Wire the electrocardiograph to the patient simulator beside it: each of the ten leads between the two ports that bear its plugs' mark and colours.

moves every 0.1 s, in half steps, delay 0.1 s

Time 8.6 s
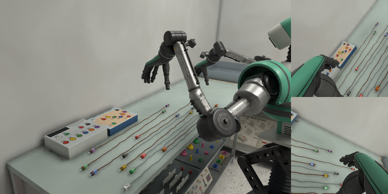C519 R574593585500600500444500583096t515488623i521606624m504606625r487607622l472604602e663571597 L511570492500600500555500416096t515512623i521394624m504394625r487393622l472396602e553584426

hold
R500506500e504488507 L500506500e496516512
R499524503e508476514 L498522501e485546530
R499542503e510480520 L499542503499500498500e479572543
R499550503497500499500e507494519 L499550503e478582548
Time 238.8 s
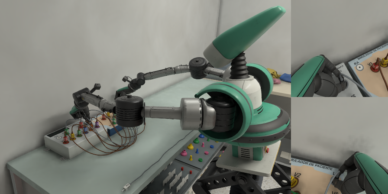C519 R454635590472592474429498571000t516536624i516557625m506545563r490543556l478541551e568572576 L423633534526593527577497436000t515465624i516444626m507455563r489457556l478458551e483580441

Rt504533484i507467481 Lt505463481i508536479
R497510500 Lt505462481
R497512500 L500516500i508537478
R497514500 L499520498
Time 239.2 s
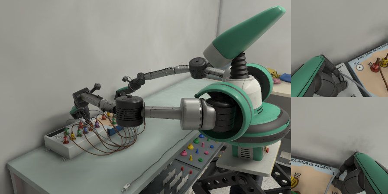C519 R454635590472592474429498571000t516536624i516557625m506545563r490543556l478542551e568572576 L423633534526593527577497436000t515465624i516444626m507455563r489457556l478458551e483580441

R496518501 L499524498
R496522501 L499526498
R496524501 L500530500
R496528501 L500534500
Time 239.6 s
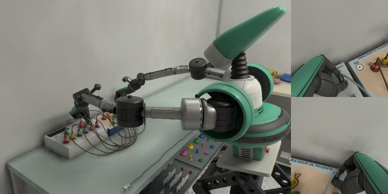C519 R454636590471592474429498571000t516536624i516557625m506545563r490543556l478542551e567573575 L423633533526592528577498436000t515465624i516444626m507455563r489457556l478458551e483580441

R496532501 L500538500
R498532501e495504496 L499538498
Rt503534483
R496530501
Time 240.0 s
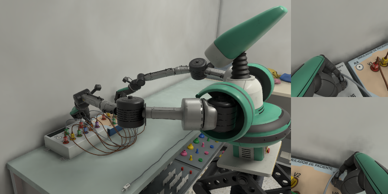C519 R454636590471592474429498571000t517536624i516557625m506545563r490543556l478542551e567573575 L423634533525592528577498436000t515465624i516444626m507455563r489457556l478458551e483580441

hold
hold
R497532500t503537480i507465479
R497534500t504538479i508464478
R497538500
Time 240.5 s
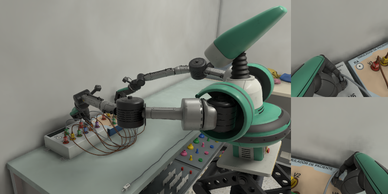C519 R454636590471592474429498571000t517536624i516557625m506545563r490543556l478542551e567573575 L423634533525593528577498436000t515464624i516444626m507455563r489457555l478458551e483581441

R497540500
R497534500
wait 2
R496520501 L500518500
R496508501t502529486i506471485 L500508500t505463481
